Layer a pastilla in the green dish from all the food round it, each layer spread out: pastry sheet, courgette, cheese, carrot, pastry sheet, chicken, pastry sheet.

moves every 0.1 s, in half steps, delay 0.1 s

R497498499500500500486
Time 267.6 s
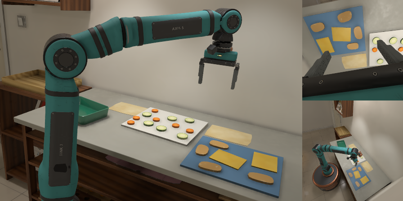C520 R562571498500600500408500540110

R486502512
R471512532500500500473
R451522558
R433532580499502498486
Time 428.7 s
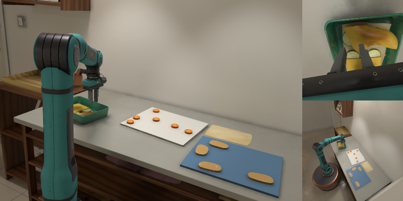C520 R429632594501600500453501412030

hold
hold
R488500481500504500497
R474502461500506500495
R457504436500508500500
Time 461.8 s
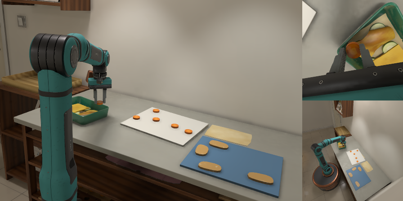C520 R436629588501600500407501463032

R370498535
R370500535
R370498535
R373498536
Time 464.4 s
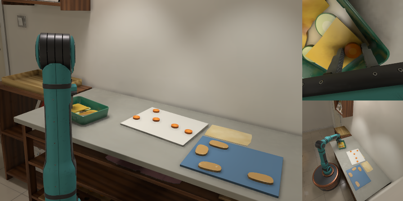C520 R391645602500600500407500464041

R552434492
R585438487
R612458483
R623476482500502500503
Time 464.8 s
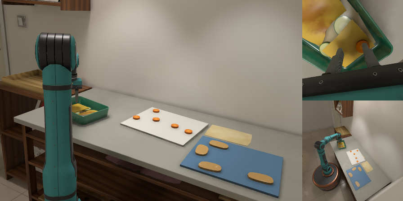C520 R400636601500600501407500463044

R629490481
R632496482
R632498482
R632498482499500498503
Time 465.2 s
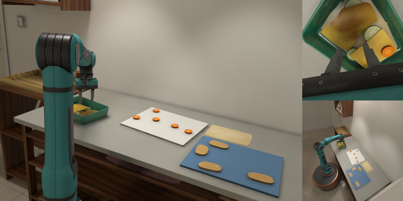C520 R422634598499600501407499464047

R631498480
R633498481
R633498481
R633498481
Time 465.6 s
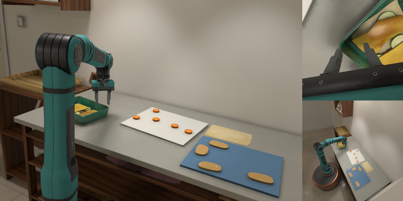C520 R444634595499600500407499464050

R632500482
R632500482499500498503
R632500482
R629498481
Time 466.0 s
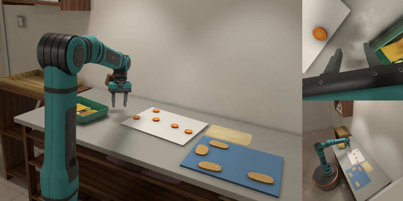C520 R466634592499600500407499464053

R615498483
R593498485
R560498490
hold
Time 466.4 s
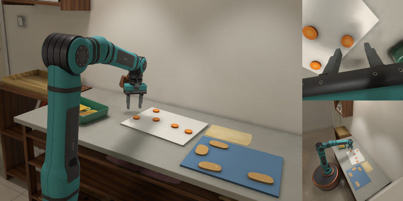C520 R485634589499600500407499464053

R510498497
hold
hold
hold
R498530505500500500497
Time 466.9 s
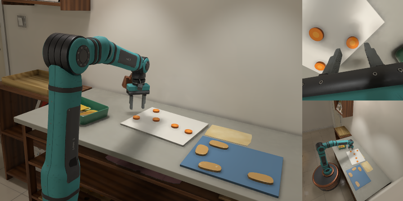C520 R487634589500600500407500464053

R498560510502500499497
R498576510
R498564505
R498542501
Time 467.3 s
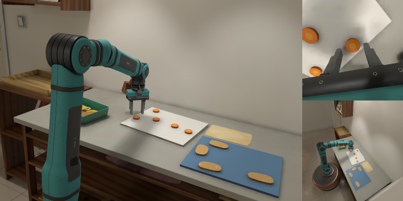C520 R487644590500600500407500464050

R500524500
hold
hold
R499500498
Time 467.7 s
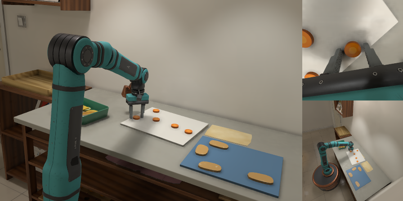C520 R487648590500600500407500464050

R499498498500500500481
hold
hold
R499498498500500500497
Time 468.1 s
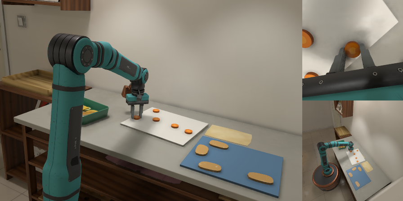C520 R487648590500600500407500464032

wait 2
R497472499
R494444501
R476416505
R454406511
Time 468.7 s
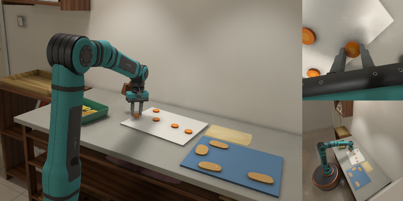C520 R486643591500600500407500464032

R425418519
R402440526500498500500
R385466530
R378484534
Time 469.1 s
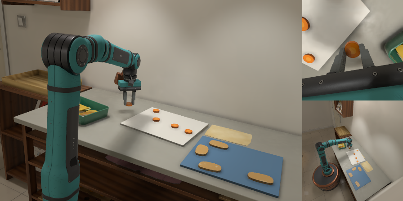C520 R474631594501600500407501464032

R376494534
R376498534
R376500534
R376500533
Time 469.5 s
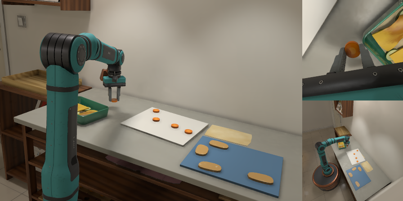C520 R453629601501600500407501463032

R376500533
R376498533
R376498534
R376498534
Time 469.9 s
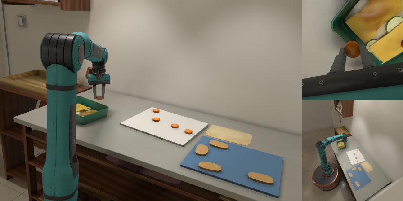C520 R432629607501600500407501463032

R376498534
R378498534
R392500529
R411498524
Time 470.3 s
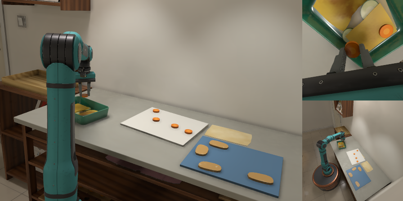C520 R409629614501600500407501463031

R444498512
hold
hold
hold
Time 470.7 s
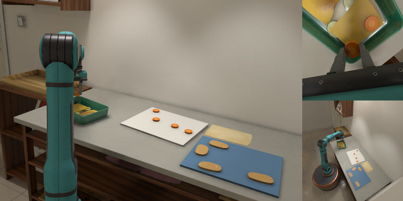C520 R402630616501600500407501463031

hold
hold
hold
R502496499
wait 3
R501518497
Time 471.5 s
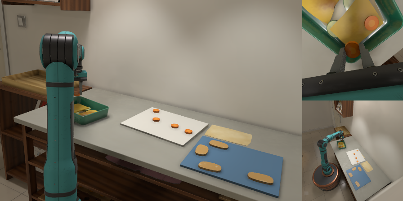C520 R402629616500600500407500463031

R504540498
R504560498
R502564499498500501500
R501558497
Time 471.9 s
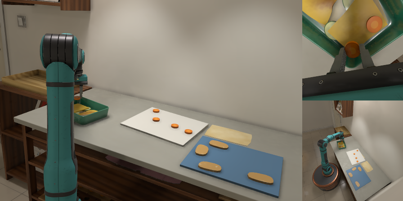C520 R402637616500600500407500463031

R501544497
R501530497
R501518497502500499511
hold
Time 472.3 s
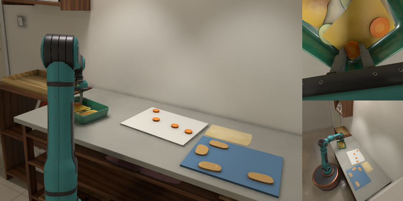C520 R402644616500600499407500463031

hold
hold
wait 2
R509470496
R523446493
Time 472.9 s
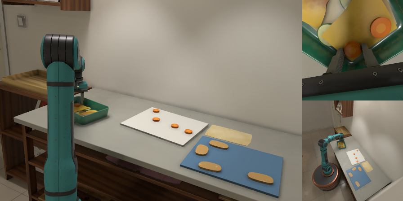C520 R402645616500600500407500463042

R556432486
R589440476500500500503
R617460471
R630478465
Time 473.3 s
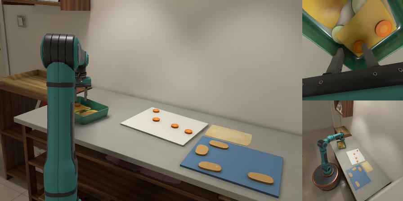C520 R409637614500600500407500463045

R634492465
R636496464500500500500
R637498466
R637498466500500500504
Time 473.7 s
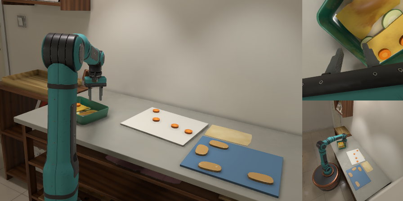C520 R434634608499600500407500463045

R637498466
R637498466499500498504
R637500466
R637500466
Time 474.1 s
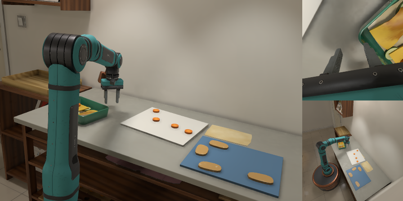C520 R457634602499600500407499463051

R639500465
R639498465
R637500466
R637500466
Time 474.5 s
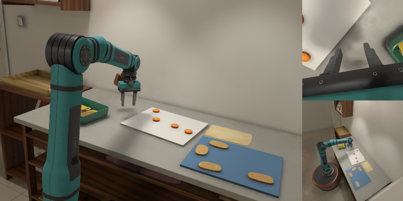C520 R481634596499600500407499463051

R637500466
R634498465
R619498470
R598498476
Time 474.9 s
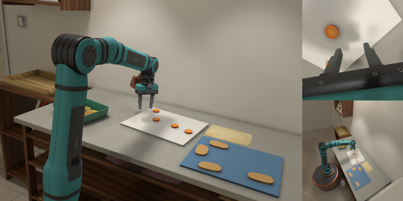C520 R503634590499600500407499463051

R562500485
hold
hold
hold
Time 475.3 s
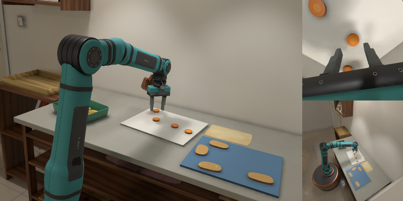C520 R514634588499600500407499463051

hold
hold
hold
R497498499
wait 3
R496528497
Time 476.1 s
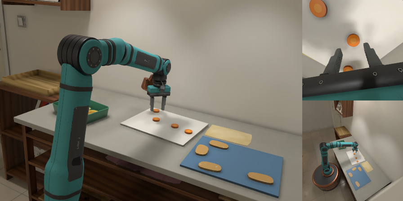C520 R514635588500600499407500463051

R494556496503500501500
R494572496
R496562496
R498542496
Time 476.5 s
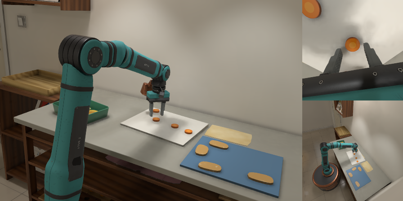C520 R513643588499600500407500463051

R499524498
R500510500
hold
hold
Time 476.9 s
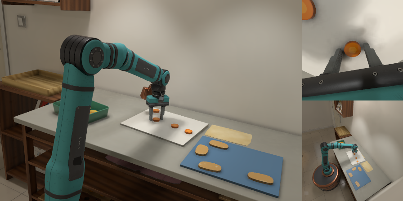C520 R513648588499600501407500463051

R499498498500500500480
hold
hold
hold
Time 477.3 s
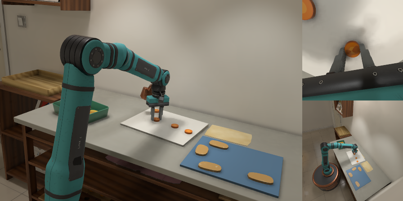C520 R513648588499600500407499463032

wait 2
R495470498
R488440499
R466410499
R440402501
R405420502
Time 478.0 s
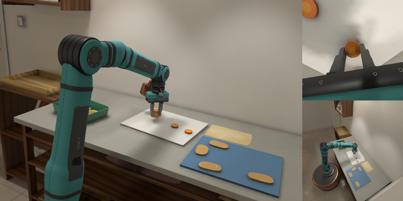C520 R511640588499600501407500463032

R381446503499500498500
R366474504
R361490504
R359496503
